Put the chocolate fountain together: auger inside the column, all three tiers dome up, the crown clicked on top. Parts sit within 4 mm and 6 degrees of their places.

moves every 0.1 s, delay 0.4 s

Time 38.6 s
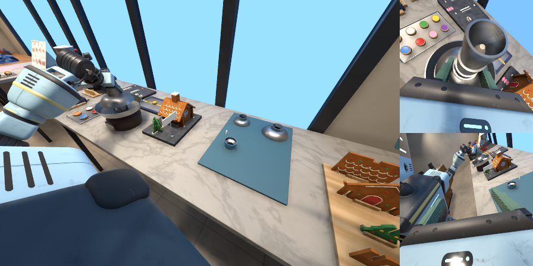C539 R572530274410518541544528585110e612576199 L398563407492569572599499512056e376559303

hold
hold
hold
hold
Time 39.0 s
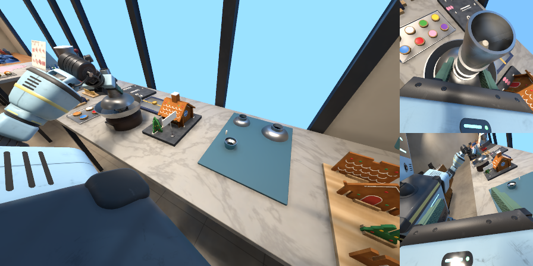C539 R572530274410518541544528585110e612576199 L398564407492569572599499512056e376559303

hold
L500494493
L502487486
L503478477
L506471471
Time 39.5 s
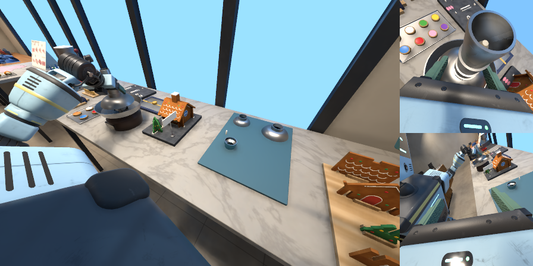C539 R572530274410518541544528585110e612576199 L398564407492569572599499512081e376559303

L513469471500501500500
L522470475500503500500
L533474482500508500500
L539479489501512501500
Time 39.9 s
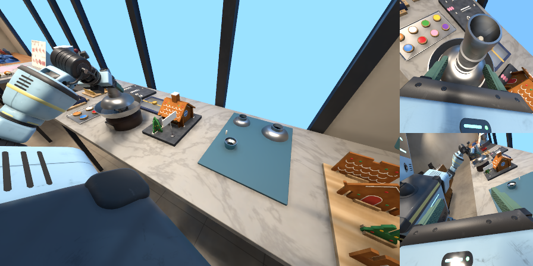C539 R572530274410518541544528585110e612576199 L399557400492568573599499512081e375561301

L537484494501512501500
L530488495501509500500
L521492497500505500500
L513495498500503500500
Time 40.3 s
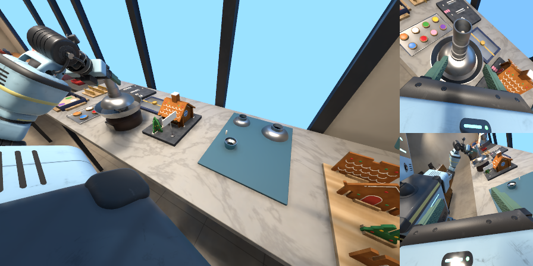C539 R572530274410518541544528585110e612576199 L410545390498568574600499504081e376558304

hold
L501499500
hold
hold
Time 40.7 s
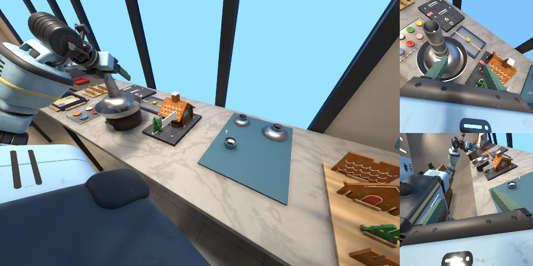C539 R572530274410518541544528585110e612576199 L422540388505567574600500493081e378554307

L500500500
hold
L501500500
L503500500500500499500
L505500501501500498500
L506500501501499497500
L507500501501499496500
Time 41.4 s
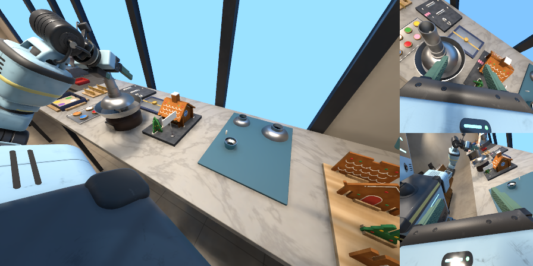C539 R572530274410518541544528585110e612576199 L422540388506567574600500492081e378554307

L509499501501500496500e503503503
L511499502501500496500e503503504
L513499502502500495500e504504504
L514500501502500494500e504504504
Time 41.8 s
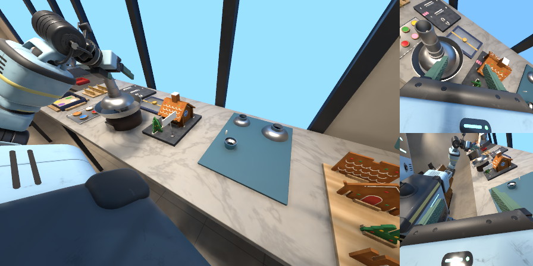C539 R572530274410518541544528585110e612576199 L425540388508566575600497493081e378554308

L516497501502500493500e504504504
L517498501502500493500e505504505
L519496501502501492500e505504505
L521498500502501492500e505505505
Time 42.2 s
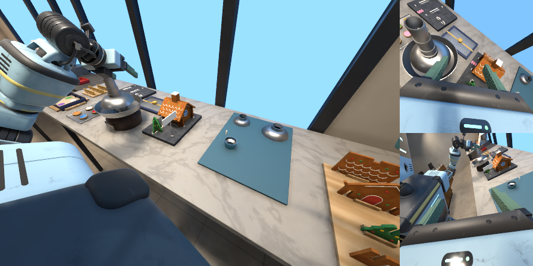C539 R572530274410518541544528585110e612576199 L430539389512563576599490492081e379556309

L522495500502501491500e506504506
L524494500502501491500e507503507
L525493499502501491500e508503508
L526493498503502490500e508503507
